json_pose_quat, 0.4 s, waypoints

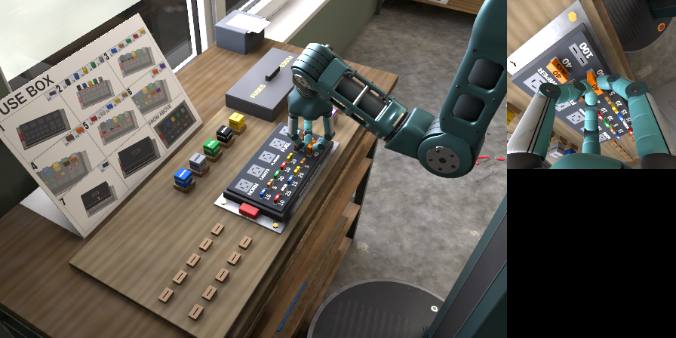R 344 -112 71, -6 4 -100, -32 95 6, 3, tips 0 -6 149, 14 8 152, -5 3 151. Base. Camera 192 638 756, 25 -66 -71, -94 -35 -1
{"arm": {"position": [0.344, -0.112, 0.071], "rotation": [0.028, 0.163, -0.986, -0.023], "gripper": 0.003, "thumb": [0.000, -0.006, 0.149], "index": [0.014, 0.008, 0.152], "middle": [-0.005, 0.003, 0.151]}, "base": [0.000, 0.000, 0.000]}

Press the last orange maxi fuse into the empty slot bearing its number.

{"arm": {"position": [0.344, -0.112, 0.059], "rotation": [0.028, 0.162, -0.986, -0.024], "gripper": 0.018, "thumb": [0.000, 0.010, 0.138], "index": [-0.016, -0.009, 0.130], "middle": [0.021, -0.012, 0.128]}}
